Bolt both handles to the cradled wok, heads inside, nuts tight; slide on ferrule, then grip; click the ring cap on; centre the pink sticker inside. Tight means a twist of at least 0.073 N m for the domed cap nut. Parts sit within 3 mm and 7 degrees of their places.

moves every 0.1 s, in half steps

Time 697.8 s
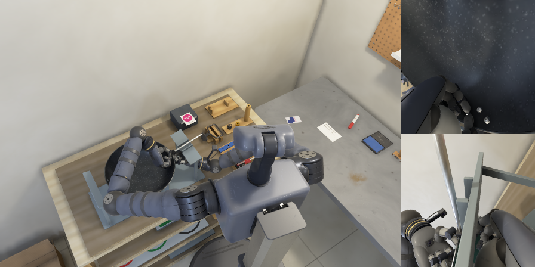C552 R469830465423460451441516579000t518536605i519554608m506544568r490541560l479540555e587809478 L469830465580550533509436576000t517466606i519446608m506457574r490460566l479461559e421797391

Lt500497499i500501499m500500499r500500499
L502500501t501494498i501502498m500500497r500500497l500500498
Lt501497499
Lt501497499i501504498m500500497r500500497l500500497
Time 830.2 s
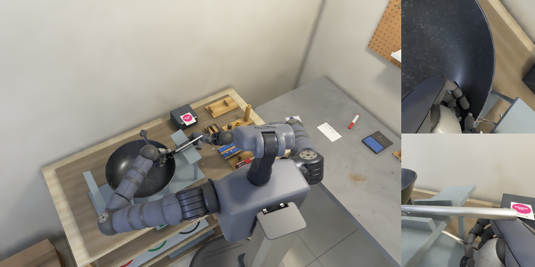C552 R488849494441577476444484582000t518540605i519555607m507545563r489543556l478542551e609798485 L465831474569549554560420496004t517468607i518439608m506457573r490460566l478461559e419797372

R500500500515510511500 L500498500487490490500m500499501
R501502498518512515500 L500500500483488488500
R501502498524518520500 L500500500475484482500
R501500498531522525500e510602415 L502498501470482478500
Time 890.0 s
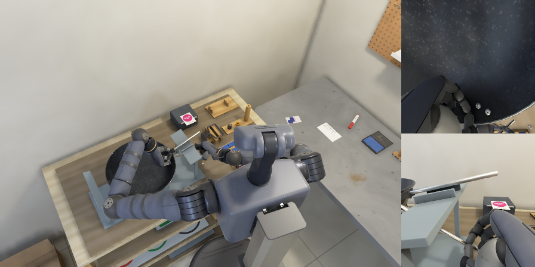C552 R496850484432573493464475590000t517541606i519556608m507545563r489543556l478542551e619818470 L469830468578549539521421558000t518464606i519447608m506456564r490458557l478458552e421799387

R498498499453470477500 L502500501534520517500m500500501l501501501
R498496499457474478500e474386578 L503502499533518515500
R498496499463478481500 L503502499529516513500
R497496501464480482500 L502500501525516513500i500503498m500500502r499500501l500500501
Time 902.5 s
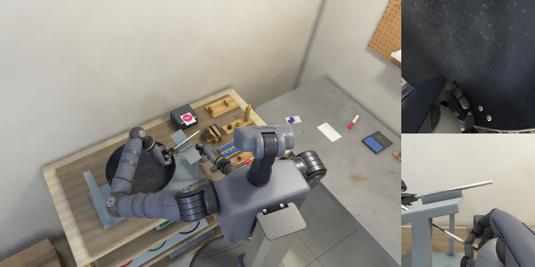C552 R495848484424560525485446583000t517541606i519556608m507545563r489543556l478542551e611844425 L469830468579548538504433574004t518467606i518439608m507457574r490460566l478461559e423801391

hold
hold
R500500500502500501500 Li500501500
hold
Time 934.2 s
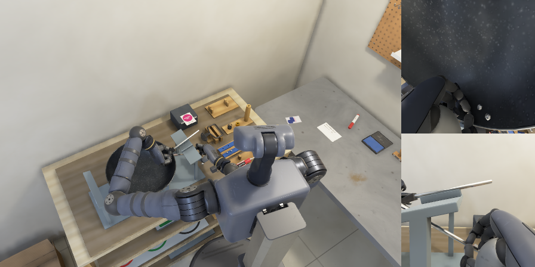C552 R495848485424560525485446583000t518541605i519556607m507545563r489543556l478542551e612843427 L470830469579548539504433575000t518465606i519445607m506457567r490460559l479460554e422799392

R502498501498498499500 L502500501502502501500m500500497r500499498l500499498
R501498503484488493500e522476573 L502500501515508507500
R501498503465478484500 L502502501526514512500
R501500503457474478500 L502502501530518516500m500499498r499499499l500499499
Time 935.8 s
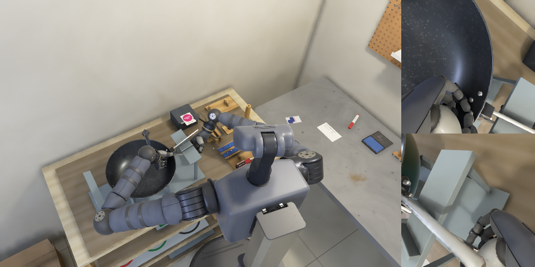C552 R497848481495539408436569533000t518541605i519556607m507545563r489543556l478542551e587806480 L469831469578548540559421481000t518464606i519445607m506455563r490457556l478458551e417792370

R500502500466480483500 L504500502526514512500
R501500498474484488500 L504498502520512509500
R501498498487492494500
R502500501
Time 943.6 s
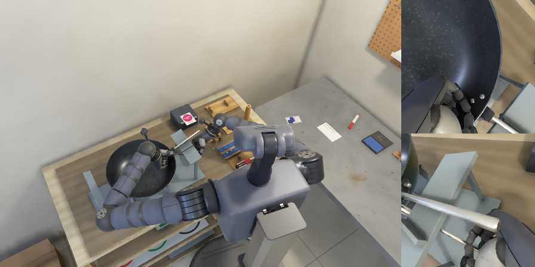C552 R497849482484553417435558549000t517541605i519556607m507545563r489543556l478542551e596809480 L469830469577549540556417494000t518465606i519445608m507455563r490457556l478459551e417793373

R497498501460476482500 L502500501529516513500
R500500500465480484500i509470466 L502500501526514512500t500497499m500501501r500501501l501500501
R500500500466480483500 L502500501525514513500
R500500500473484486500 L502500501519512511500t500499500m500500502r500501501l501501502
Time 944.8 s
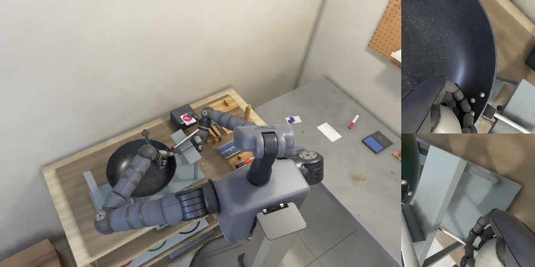C552 R498847481508522403440579513000t517541605i519556607m507545563r489543556l478542551e571801478 L469830469577549541555417494000t518464605i519446608m507456566r490458558l478460553e417793373

R500500500506504505500 L503498499438464468500t500503500i499494500m500500501r500500501l500500501
R500500500519512511500 L501498498452474476500t500501501m500500502r500502503
R502498501530518516500 L501496498462480483500t500500501i500497500m500499503r500501504l500500502
R504496500534520517500 L503498499465482484500t500500501m500500506r500501504
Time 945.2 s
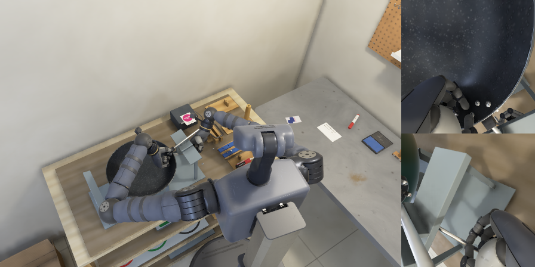C552 R497848482499535406437572528000t517541605i519556607m507545563r489543556l478542551e582805479 L469830468578549539535414538003t518466606i518440608m507455568r490460561l478460554e419796383

R503496497536522518500 L503498499466480483500r500500504l500500502
R501498498547528523500 L500500500457474478500m499501504r500500502
R501500498557534530500e607518491 L500498500446468474500m499501502r500500502l500500502
R504496495557536530500e597510489 L502498501457476478500r500500502
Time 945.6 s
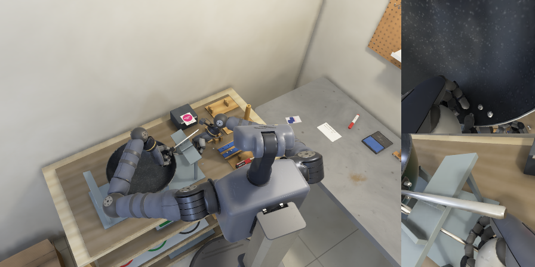C552 R497849483473563427436545562000t517541605i519556607m507545563r489543556l478542551e603809479 L469830468579548539511428569004t517466607i518439608m506456573r490460564l478460556e421798390

R503494493552532530500 L502498501480490491500m500500501l500500502
R499494493549528528500 L501500498496498498500l501501503
R499498493548528526500 Ll501501502
R498496495549528527500e521588411 L498500499
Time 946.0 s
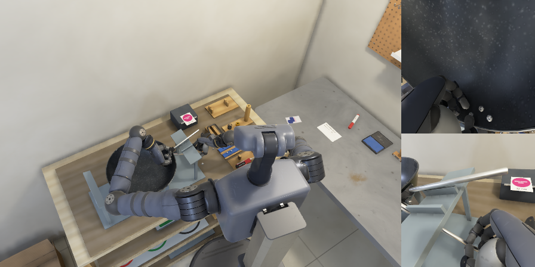C552 R496849483446576463448505585000t517541605i519556607m507545563r489543556l478542551e616817471 L469829468579548538504434575003t517466607i518439608m506456574r490460566l479461559e422799392

R499498497549530527500
R501500498548530526500
R501500498545528522500 L503500499
R500500500543526522500
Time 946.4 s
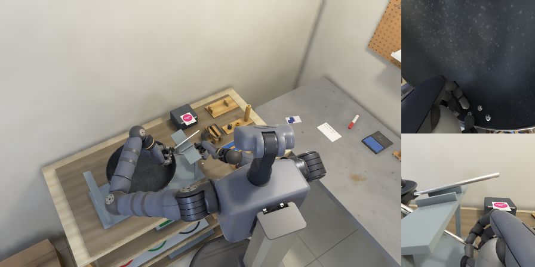C552 R496848484429570502469466589000t517541605i519556607m507545563r489543556l478542551e617835447 L469829469579548538505434575003t518466607i518439608m506456574r490460566l479461559e422799392

R500502500541526521500 L502502501
R501504498530518516500
L502500501t500501500
R501504503
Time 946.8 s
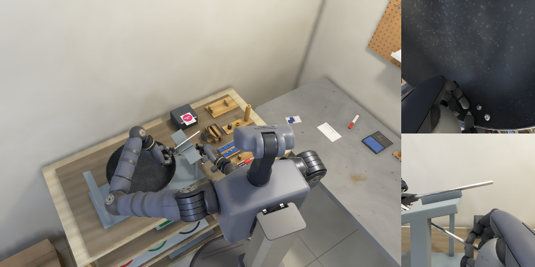C552 R495848484424559525484445582000t517541605i519556607m507545563r489543556l478542551e612843427 L469830468579548538505434575003t517466606i518439608m506456574r490460566l479461559e422799392

R501502503500502500500
hold
hold
Li499500500
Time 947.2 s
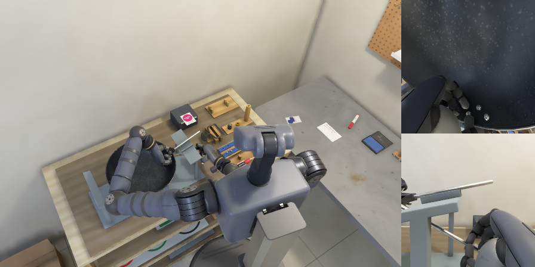C552 R495848484424559526485445582000t517541605i519555607m507545563r489543556l478542551e611843426 L469830469579548538505434575003t517466606i518439608m506456574r490460566l479461559e422799392

L504500500
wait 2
Lt500497501i500504500
Lt500496500i501505500
hold
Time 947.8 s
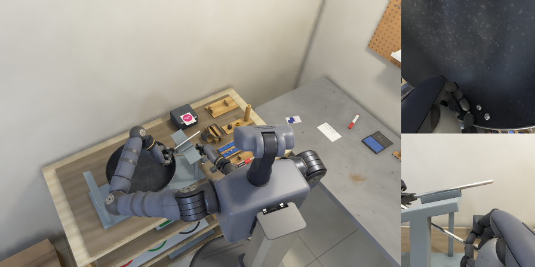C552 R495848485424560526485445582000t517541605i519555607m507545563r489543556l478542551e611843426 L470829468579548538505434575000t518464606i519443608m506456574r490460566l479461559e422799392

Lt500498500i501505500
Lt500502500i500501500
Lt500500499i500502499m500500499r500500498l500500499
Lt500498498i500503498m500500497r500500497l500500497
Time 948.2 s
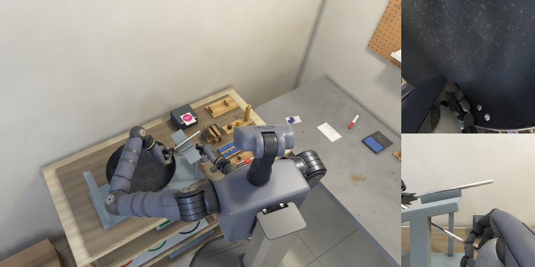C552 R495848485424560526485445582000t517541605i519555607m507545563r489543556l478542551e611843426 L470830468579548538505434575000t517464606i519444607m506456573r490460565l479461559e422799392

Ll501500497
Lt501496498i501504498m500500497r500500497
Lm500500497r500500497l501499498
Lm500500497l500500498
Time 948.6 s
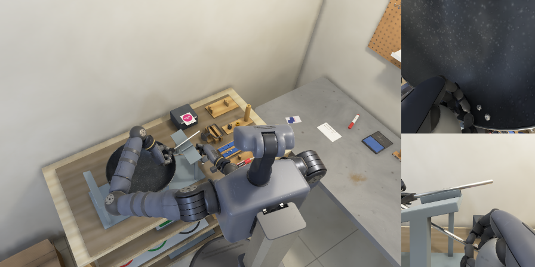C552 R495848485424560526485445583000t517541605i519556607m507545563r489543556l478542551e611843426 L470830468579548538505434575000t518464606i519445607m506456569r490460562l479460555e422799392

Lm500500497r500500497l500500498
Lm500500497l500500498
L503500499504502502500t500495498i500505498m500500497r500500497l500499498
L503502499524512511500t500494497i500506497m500500497l500499498
L502502501543526522500i501506497m500500497r499499498l500499498
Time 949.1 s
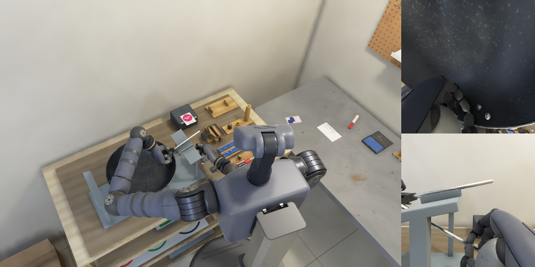C552 R495848485424560526485446583000t517541605i519555607m507545563r489543556l478542551e611843426 L470830468579548539510429570000t518464606i519445607m506456565r491460558l479459553e421799390

L502502501553532528500t500493497m500499498
L502502501552530526500l500499499
L502502501532520517500i501507497r500498499
L502500501
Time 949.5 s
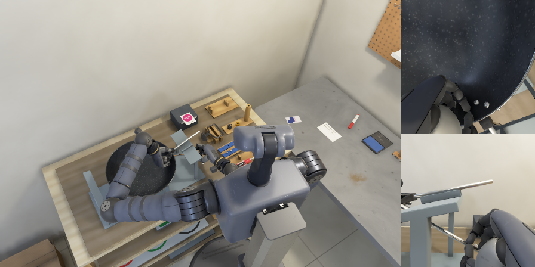C552 R495848484424560526485445582000t517541605i519555607m507545563r489543556l478542551e611843426 L470830468578549539534414539000t518464606i519445607m506455563r490459557l478458551e419797384

L502500501502500501500
hold
hold
R501498503482488492500e524476579
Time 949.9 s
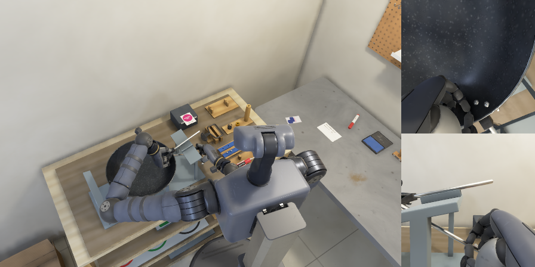C552 R495848485424560526485445583000t517541605i519555607m507545563r489543556l478542551e611843426 L469830468578549539535414538000t518464606i519445608m506455563r490458556l478458551e419797383

R500498504464478484500
R502500505455472478500
R502502501452470476500e516422639
R502500501451468473500
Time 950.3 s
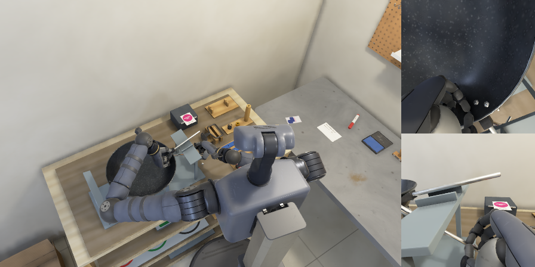C552 R495849484432573492463476590000t517541605i519555607m507545563r489543556l478542551e617831454 L470830468578549539535414538000t518464606i519445608m506455563r490458556l478458551e419797383

R501498503451468473500
R502498505451470473500
R501498507448470474500e467440564
R501500507446468474500e449470536
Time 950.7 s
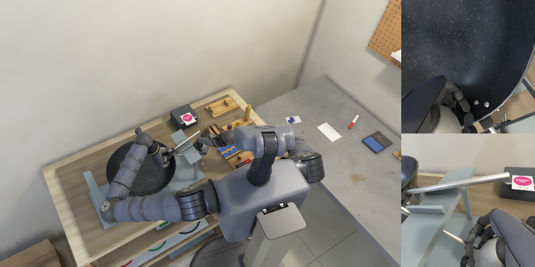C552 R496849483453574451444518581000t517541605i519555607m507545563r489543556l478542551e613815474 L470830468578549539535414538000t518464606i519445608m506455563r490458556l478458551e419797383

R499496502462476483500
R500494500483488494500
R500496500
R500498500500500500500
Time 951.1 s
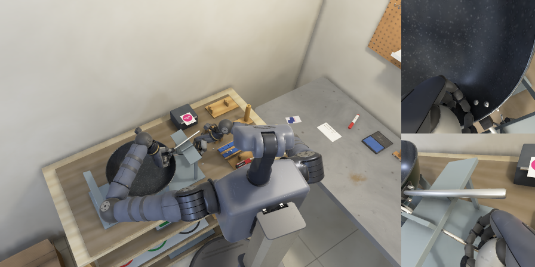C552 R497849482466567434437536569000t517541605i519556607m507545563r489543556l478542551e607813476 L469830468578549539535414538000t518464606i519445608m506455563r490458556l478458551e419797383

hold
Lt500494497i501506497
Lt500497499i501503499
L501500498t500501500i500499500
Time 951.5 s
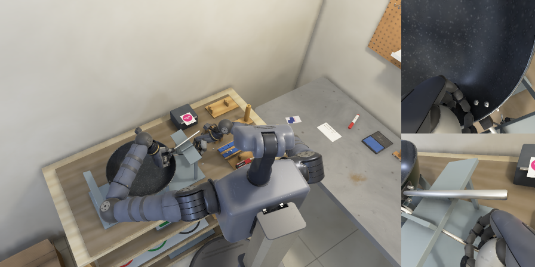C552 R497849482466567434438536569000t517541605i519556607m507545563r489543556l478542551e607813476 L469830468578549539535414538000t518464606i519445608m506455563r490458556l478458551e419797383

Lt500502500i500498500
Lt500504500i499496500
Lt500503500
hold
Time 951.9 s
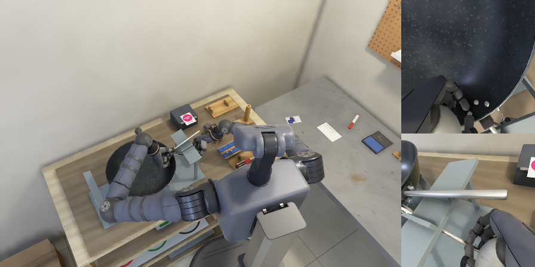C552 R497849482466567434438536569000t517541605i519556607m507545563r489543556l478542551e607813476 L469830468578549539535414538003t518467606i518442608m506455563r490458556l478458551e419797383

R502498501499500502500
Li500499500
hold
R500500500
hold
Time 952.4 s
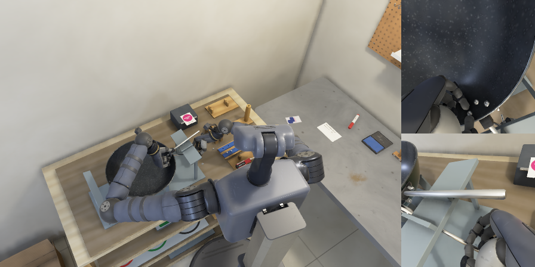C552 R497849482466567434438536569000t517541605i519556607m507545563r489543556l478542551e607813476 L469830468578549539535414538004t518467606i518441608m506455563r490458556l478458551e419797383

R500500500487494494500
R501502503463478481500
R498502504446468474500
R497498503449470477500
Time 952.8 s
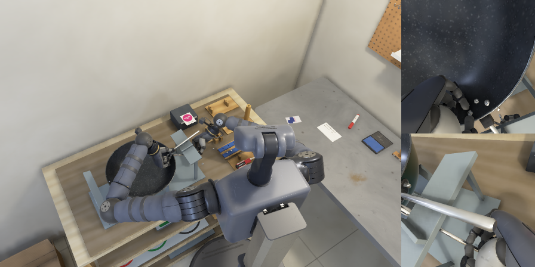C552 R497849482483553417435558550000t517541605i519556607m507545563r489543556l478542551e596809479 L470830468578549539535414538005t518468606i518441607m506455563r490458556l478458551e419797383

R498498499460474482500
R500498500465478484500
R500500500465480484500
R500500500473486488500
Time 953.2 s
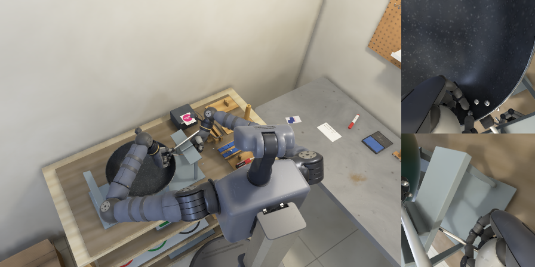C552 R498848481505527404438576519000t517541605i519556607m507545563r489543556l478542551e576804478 L470830468578549539535414538004t518468606i518441607m506455563r490458556l478458551e419797383

R500500500487494494500
Li500499500m500500502r500501501l500501501
Lt500499500m500501505r500501504l500500503
Lm500500506l500501503
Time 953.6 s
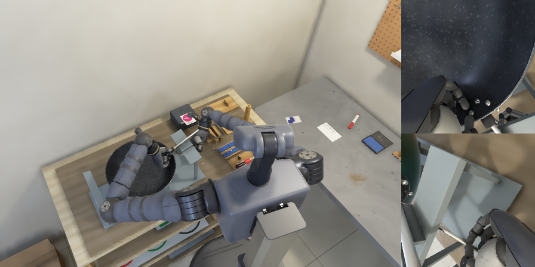C552 R498847481508522403440579512000t517541605i519556607m507545563r489543556l478542551e571802477 L469830468578549539535414538004t518467606i518440607m506456565r490459558l478459552e419797383

R499500502500500500500 Lm500500506
L500500500489494495500m500501504r500500502l500500502
L500498500470482484500m500500502r500500502l500500502
R502500501506506505500 L500498500461476480500m500500502
